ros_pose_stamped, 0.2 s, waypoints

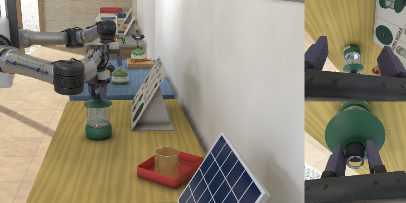R 430 -203 188, 0 0 -100, 83 -56 0, 40. L 525 70 258, 4 -15 -99, 86 -49 11, 94. Base. Camera 231 -1813 643, 25 92 -29, 97 -26 1
right_pose: {position: {x: 0.4299, y: -0.2032, z: 0.1877}, orientation: {x: -0.882, y: -0.471, z: 0.001, w: 0.000}}
right_gripper: {position: 0.0399}
left_pose: {position: {x: 0.5248, y: 0.0697, z: 0.2579}, orientation: {x: 0.864, y: 0.498, z: -0.021, w: 0.075}}
left_gripper: {position: 0.0940}
base: {forward: 0.0000, left: 0.0000, turn_left: 0.000}

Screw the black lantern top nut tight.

right_pose: {position: {x: 0.4299, y: -0.2032, z: 0.1877}, orientation: {x: -0.882, y: -0.470, z: 0.001, w: 0.000}}
right_gripper: {position: 0.0169}
left_pose: {position: {x: 0.5249, y: 0.0697, z: 0.2580}, orientation: {x: 0.864, y: 0.498, z: -0.021, w: 0.075}}
base: {forward: 0.0000, left: 0.0001, turn_left: 0.000}
